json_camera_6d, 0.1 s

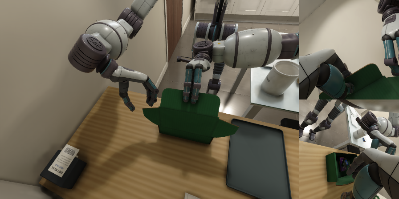R -35 15 564, 21 87 44, 91 -34 25, 50, tips 21 23 153, 30 93 154, 6 94 154. L 136 -8 501, -21 97 -11, 25 16 96, 0, tips 21 -48 152, 30 -65 155, 5 -65 155. Base. Camera 1500, -13 -60 -79
{"right": {"position": [-0.035, 0.015, 0.564], "rotation": [-0.364, -0.347, 0.865, 0.908, -0.339, 0.246], "gripper": 0.050, "thumb": [0.021, 0.023, 0.153], "index": [0.030, 0.093, 0.154], "middle": [0.006, 0.094, 0.154]}, "left": {"position": [0.136, -0.008, 0.501], "rotation": [-0.946, -0.171, 0.275, 0.249, 0.159, 0.955], "gripper": 0.000, "thumb": [0.021, -0.048, 0.152], "index": [0.030, -0.065, 0.155], "middle": [0.005, -0.065, 0.155]}, "base": [0.000, 0.000, 0.000]}

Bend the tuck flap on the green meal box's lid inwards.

{"right": {"position": [-0.036, 0.016, 0.562], "rotation": [-0.363, -0.346, 0.865, 0.908, -0.338, 0.246], "gripper": 0.050, "thumb": [0.021, 0.023, 0.153], "index": [0.030, 0.093, 0.154], "middle": [0.006, 0.094, 0.155]}, "left": {"position": [0.140, 0.005, 0.522], "rotation": [-0.948, -0.161, 0.276, 0.195, 0.390, 0.900], "gripper": 0.000, "thumb": [0.024, -0.069, 0.144], "index": [0.029, -0.047, 0.147], "middle": [0.006, -0.057, 0.150]}, "base": [0.000, 0.000, 0.000]}
